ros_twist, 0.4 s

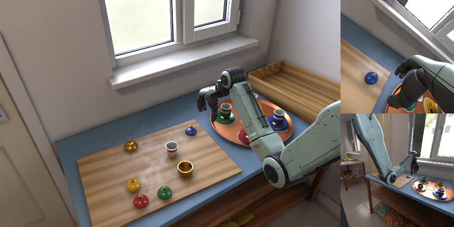R 650 -90 870, 0 -1 -100, 99 -13 0, 67, tips 19 13 148, 31 99 150, 8 99 150, -13 49 79. Base. Camera -27 502 1543, 69 -41 -60, -54 -84 -4

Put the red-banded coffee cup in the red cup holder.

twist: {linear: {x: -0.042, y: 0.223, z: -0.013}, angular: {x: 0.02, y: 0.00, z: 0.36}}
gripper: {position: 0.067}
thumb: {thumb_x: 0.000, thumb_y: 0.000, thumb_z: 0.000}
index: {index_x: 0.000, index_y: 0.000, index_z: 0.000}
middle: {middle_x: 0.000, middle_y: 0.000, middle_z: 0.000}
ring: {ring_x: 0.000, ring_y: 0.000, ring_z: 0.000}
cmd_vel: {linear: {x: 0.000, y: 0.000}, angular: {z: 0.000}}
